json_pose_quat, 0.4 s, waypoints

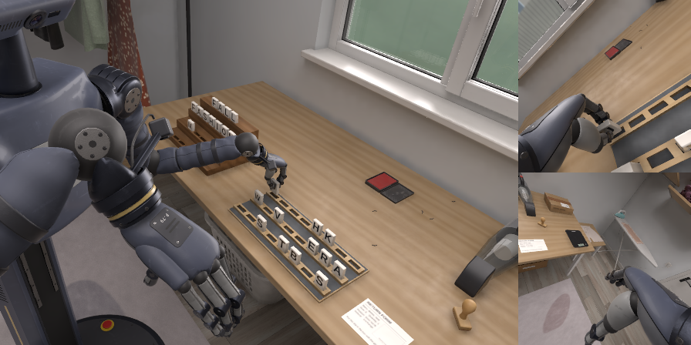R 513 -203 1225, 0 0 -100, 100 0 0, 96, tips 15 -12 123, 21 106 124, 4 106 125, -13 107 122, -28 104 102. L 387 580 825, 4 7 -100, -53 -85 -8, 7, tips 15 -34 124, 24 -57 125, 6 -57 125, -10 -40 58, -21 -39 53. Base. Camera 680 -490 1646, -26 78 -58, 93 36 8
{"right": {"position": [0.513, -0.203, 1.225], "rotation": [0.001, -0.708, -0.707, 0.000], "gripper": 0.096, "thumb": [0.015, -0.012, 0.123], "index": [0.021, 0.106, 0.124], "middle": [0.004, 0.106, 0.125], "ring": [-0.013, 0.107, 0.122], "little": [-0.028, 0.104, 0.102]}, "left": {"position": [0.387, 0.580, 0.825], "rotation": [0.040, -0.960, 0.275, -0.011], "gripper": 0.007, "thumb": [0.015, -0.034, 0.124], "index": [0.024, -0.057, 0.125], "middle": [0.006, -0.057, 0.125], "ring": [-0.010, -0.040, 0.058], "little": [-0.021, -0.039, 0.053]}, "base": [0.000, 0.000, 0.000]}

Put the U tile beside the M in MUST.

{"left": {"position": [0.368, 0.583, 0.880], "gripper": 0.000, "thumb": [0.017, -0.048, 0.120], "index": [0.022, -0.049, 0.122], "middle": [0.006, -0.050, 0.122], "ring": [-0.010, -0.041, 0.056], "little": [-0.021, -0.040, 0.051]}}
